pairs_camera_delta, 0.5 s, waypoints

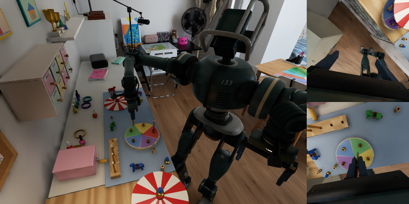R -112 79 915, 1 82 57, -25 -55 79, 7. L 329 207 528, 1 82 58, -70 -41 58, 110. Base. Camera 744, -1 -82 -58

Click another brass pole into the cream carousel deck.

R: position x=+48 y=-14 z=+54 rotation rx=+0.2 ry=+0.2 rz=-0.3 grip=-7 | L: position x=+0 y=+0 z=+0 rotation rx=-0.1 ry=+0.0 rz=+0.0 | base forward=+0 left=+0 turn_left=+0.0
